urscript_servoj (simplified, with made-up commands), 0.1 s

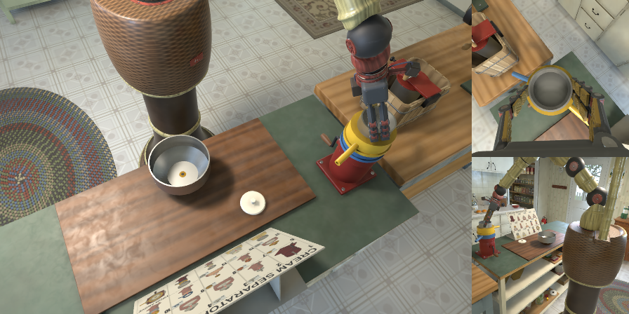R joints 0 45 10 82 34 26 116, 811 64 264, 35 25 -91, 58 -82 0, 90. Torso joints 465. Base. Camera 847 -585 907, -32 42 -85, 76 64 3
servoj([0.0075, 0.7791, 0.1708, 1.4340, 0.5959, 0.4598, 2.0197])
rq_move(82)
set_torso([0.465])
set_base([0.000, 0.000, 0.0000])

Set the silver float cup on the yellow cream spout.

servoj([0.0071, 0.7814, 0.1711, 1.4332, 0.5939, 0.4585, 2.0212])
rq_move(54)
set_base([0.000, 0.000, -0.0001])
